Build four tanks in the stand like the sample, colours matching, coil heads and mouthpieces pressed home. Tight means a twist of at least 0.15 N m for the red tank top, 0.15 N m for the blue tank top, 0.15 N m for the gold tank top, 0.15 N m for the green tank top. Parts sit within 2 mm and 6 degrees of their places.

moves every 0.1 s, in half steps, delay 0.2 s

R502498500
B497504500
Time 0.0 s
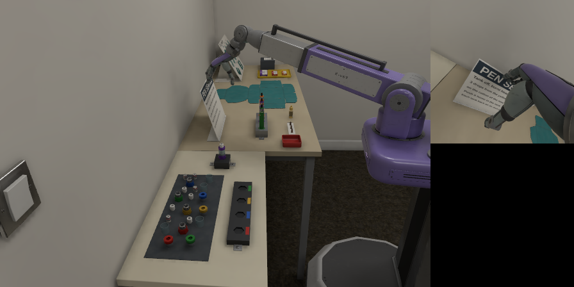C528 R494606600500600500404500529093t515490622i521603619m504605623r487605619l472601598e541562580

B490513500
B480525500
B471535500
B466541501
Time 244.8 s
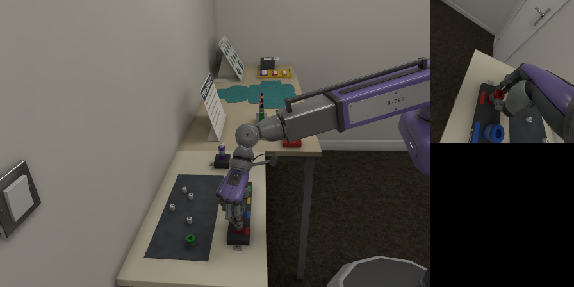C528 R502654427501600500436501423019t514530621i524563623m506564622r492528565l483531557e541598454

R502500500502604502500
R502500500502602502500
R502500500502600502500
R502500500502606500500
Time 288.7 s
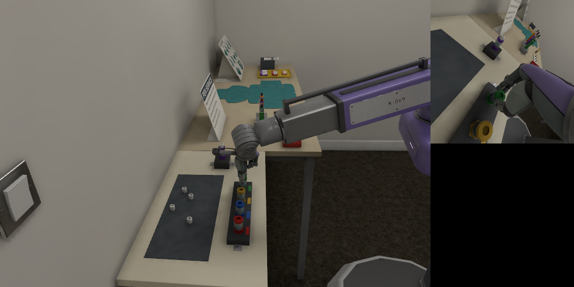C528 R509654479499600500512500599019t513529622i524562623m506565623r492529564l483531556e534598454

R504498500t500503499i500499499m500498499r500499500
Rt499500500i500501500m500501500
R502498500500498500500t499499500
R502498502500486500500i500501500m500501500
R502498502500472500500t500499500i500501500m500501500r500501500
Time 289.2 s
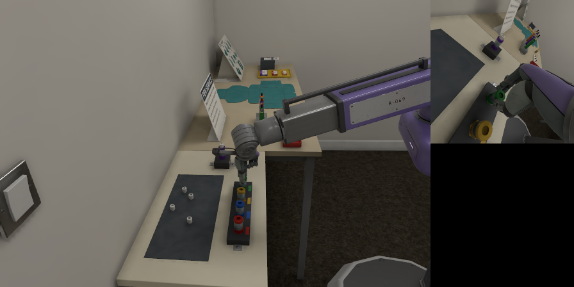C528 R509654479500600500512500599021t513528622i524563623m507566623r492528565l483531556e534598454

R502498502500456500500t500497500i500504500m500503500
R502498500500446500500t501495500i500508500m500505500r500500503l500500502
R504498500500450500500t502496500i500506500m500504500r500499505l500500508
R504498502500460500500t502499500r499502509l500500506
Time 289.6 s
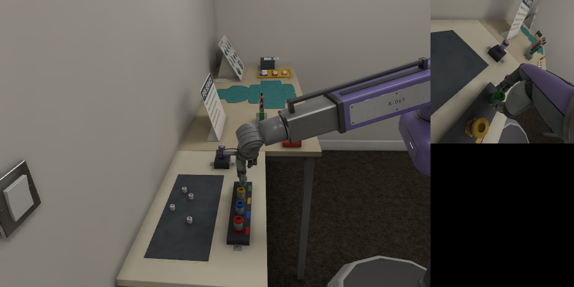C528 R509654479500600500495500600024t513527622i524565623m507568623r492529565l483531556e539598454

R502498502500476500500r499502507l499501509
Rr499502505l500500504
Rr500501503l500501506
Rm500499499r500501503
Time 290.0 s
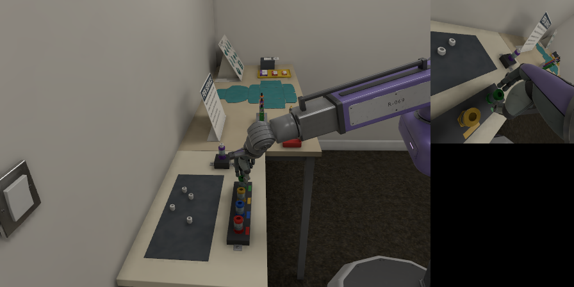C528 R509654479500600501467500594032t515524622i524571623m507572623r491530574l482531565e546598456

hold
Rt500504500i500495500m500495500l500501503
Rt500505500i500493500
Rt500505500i500493500m500495500
Rt500504500i500493499m500494500l500500501
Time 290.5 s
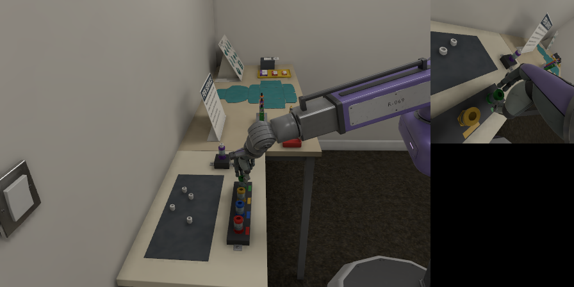C528 R509654479500600501467500594028t515526622i524568623m507569623r491531578l482532570e546598456

Rt500499500i499498500m500494500
Rt500501500i499498500m500499500
Rt501509497i499495499m500498498r500500498l500500499
Rt502516495i499492498m499495497r500499496l501499496
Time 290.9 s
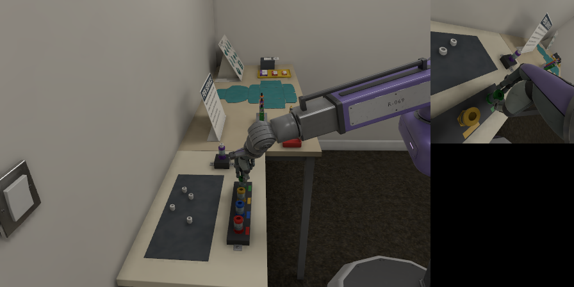C528 R509654479500600501467500594022t515527622i524564623m507563624r491531579l482532570e546598456

R502500502500502500500t502516495l502499496
R502502502500506500500i499492498m500494497r500499496l502500496
R502502502500514502500m500493498r500499496l502500496
R502502502500522502500i498491498r500499496l501499496
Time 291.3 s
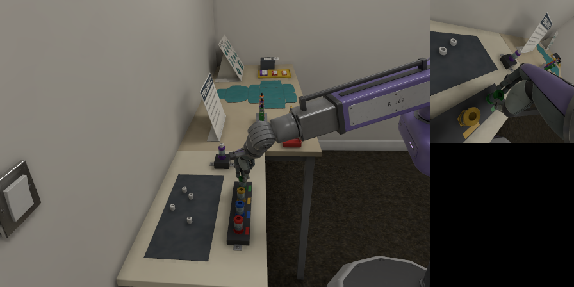C528 R509654479500600501468500595019t515530622i524563623m506564623r491531575l483531567e546598456

R502500500500530500500t502516495i498490498m499492498r500499496l501499496
R502500500500532500500t502518494i498489498m500491497r500499496l500499496
R502502500498532500500t503519493i498489497m500491496r500499496
R502502500498532500500r500499496l500500498
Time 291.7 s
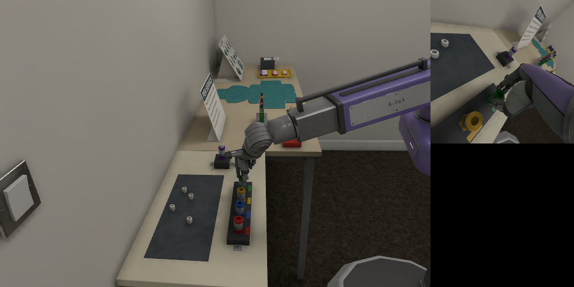C528 R509654479500600501483499599018t513530621i524563623m506564623r492529571l484530561e541598455

R504502500500534500500t506519494m499490496r500499496l500501498
R504502500500534498500
R504502500500532498500r500500496l500501499
R502502500498532500500
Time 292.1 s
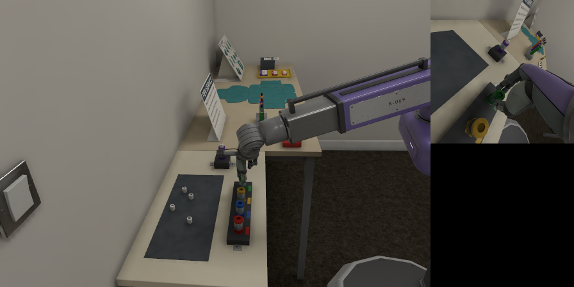C528 R509654479499600500502500600018t512530621i524562623m507564623r492528568l483530558e537598454

R504502500498534500500
R504502500500534500500t507519494r500501498
R504502500500530500500
R502502500500522500500t508519493
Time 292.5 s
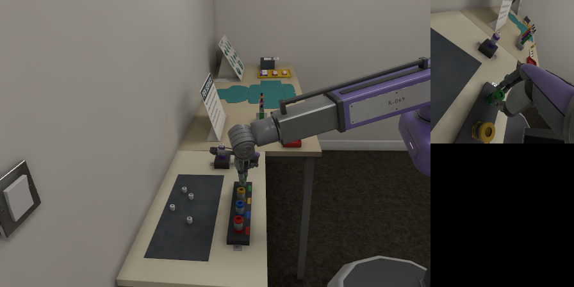C528 R509654479499600500523500597018t512530621i525562623m506564623r492528565l483531557e531598454

R502502500498514498500
R502502500498512498500
R502498502500500500500
Rt509518493i497489497r500500498
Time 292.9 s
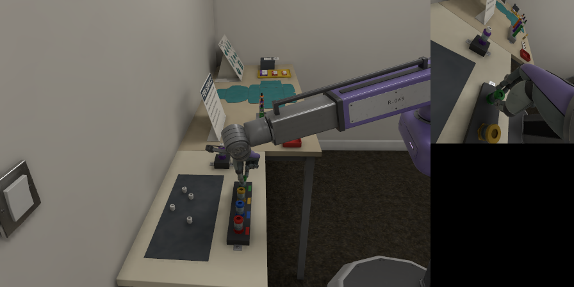C528 R509654479500600500538500592018t512530621i525562623m506564623r492529564l483531557e526599454

hold
hold
hold
R502500500498488500500t509517494i498490498
R502500500498478500500t504508498i499496499m500496498r500500499
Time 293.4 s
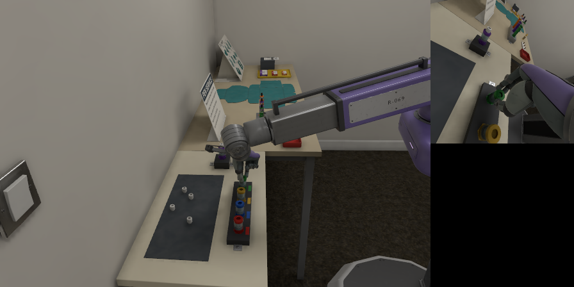C528 R509654479500600501537499593018t512530621i524562623m506564623r492529564l483531557e527599454

R502500500498476500500t499500500i500499500m500501500r500500501l501500500
R502500500500484500500t499499500i500501500r499500500l501500500
R502500500500492502500m500501500r500500499l499500500
R500498502500496502500t500499500i500501500m500501500r500500499l499500500
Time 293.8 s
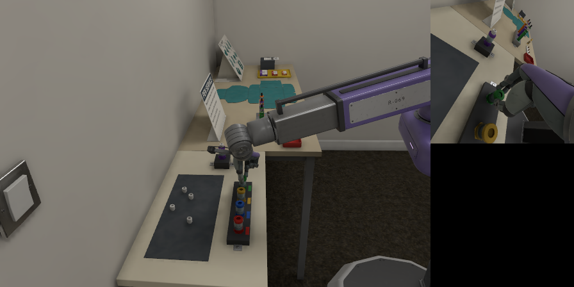C528 R509654479500600500525500597020t513529622i525563623m506565623r492529564l483531556e530598454

Rt500498500i500502500m500502500
R502496502t500494500i500506499m500507500r500500502l501500502
R502490502t501492500i499511499m500509500r500501507l501500507
R502480502t502494500i499509499r499501505l501499508
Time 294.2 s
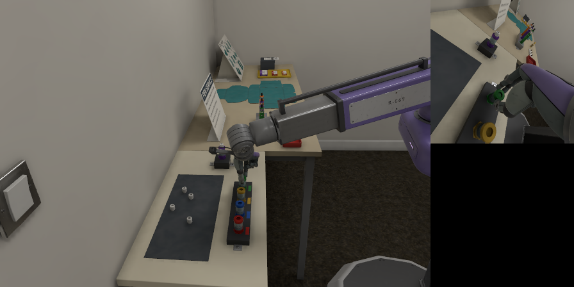C528 R509654479500600500522500597024t512527622i525566623m506567623r492529564l482531556e531598454

R502470502i499505500r499502509l500500506
R502468500r499501507l500500505
R502478500l500500505
R502490502t501500500r500501503l500502506
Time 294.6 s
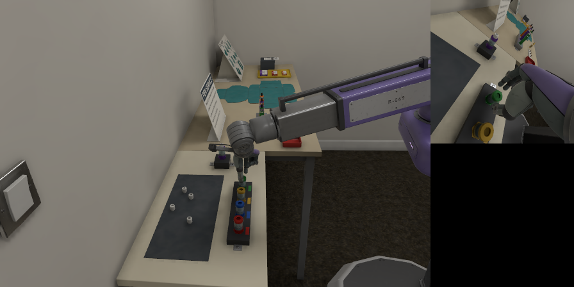C528 R509650479500600500523500597040t514520622i524575623m506575623r492530573l483531564e531594454

hold
R502498502l500501502
Rl500501502
Rl500500501
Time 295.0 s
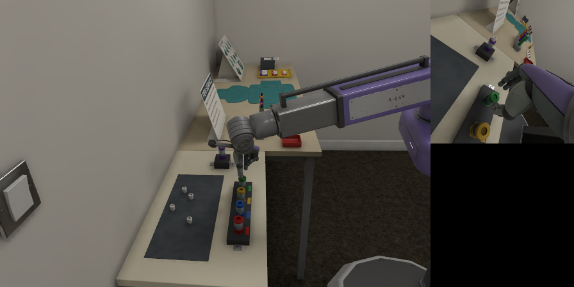C528 R509648479500600500522500597040t515520622i523575623m506575623r491532578l482532570e531593454

hold
R496498502500498500500t500503500i500498500m500496500
R486498502500496500500t500504500i500496500m500495500
R463498504500488500500t500504500m500495500
R437498507500480500500t500503500i500496500
R406498510500470500500t500503499i500499500m500498499
